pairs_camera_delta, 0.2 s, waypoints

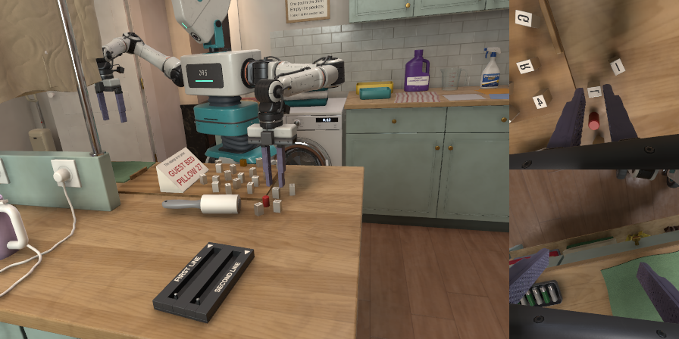R -603 -220 1528, 8 94 34, 79 15 -60, 128. L 60 36 1023, 9 94 34, 92 6 -40, 27. Base. Camera 433, -8 -94 -34

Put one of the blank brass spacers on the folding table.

R: position x=+0 y=+0 z=+0 | L: position x=-17 y=-18 z=+7 rotation rx=+0.4 ry=+4.4 rz=+1.6 | base forward=+0 left=+0 turn_left=+0.0
